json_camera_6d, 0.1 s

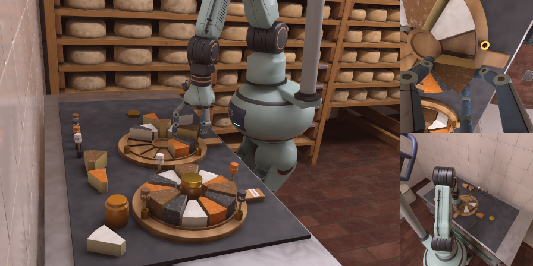R -8 -10 1232, -7 92 39, 100 5 6, 58, tips 0 -70 147, 18 10 147, -19 9 147. Base. Camera 1359, 8 -92 -39
{"arm": {"position": [-0.008, -0.010, 1.232], "rotation": [-0.032, -0.391, 0.920, 0.997, 0.053, 0.057], "gripper": 0.058, "thumb": [0.000, -0.070, 0.147], "index": [0.018, 0.010, 0.147], "middle": [-0.019, 0.009, 0.147]}, "base": [0.000, 0.000, 0.000]}

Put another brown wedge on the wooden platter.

{"arm": {"position": [-0.009, 0.006, 1.239], "rotation": [-0.032, -0.389, 0.921, 0.997, 0.055, 0.058], "gripper": 0.044, "thumb": [0.000, -0.060, 0.149], "index": [0.016, 0.003, 0.145], "middle": [-0.017, 0.003, 0.145]}, "base": [0.000, 0.000, 0.000]}
